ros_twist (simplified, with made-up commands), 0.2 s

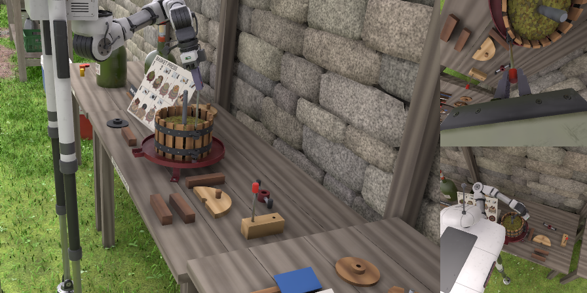R 538 -235 338, 27 -16 -95, 51 86 0, 16. Base. Camera -80 -1668 794, 41 82 -40, 91 -42 7

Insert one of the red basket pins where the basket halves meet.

twist: {linear: {x: 0.001, y: -0.008, z: -0.026}, angular: {x: -0.04, y: -0.05, z: 0.06}}
gripper: {position: 0.000}
cmd_vel: {linear: {x: 0.000, y: 0.000}, angular: {z: 0.00}}
